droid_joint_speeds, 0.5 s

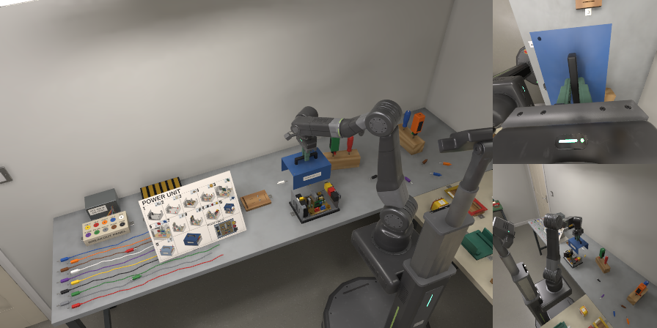R joints -35 24 83 0 73 125, 475 211 268, 0 0 -100, 100 0 0, 14. Torso joints 502. Base. Camera -732 833 1470, 71 -20 -67, -33 -94 -8

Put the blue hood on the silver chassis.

[-0.06, 0.09, 0.11, 0.00, -0.20, 0.05, 1.00, 0.000, 0.000, 0.000, 0.000]
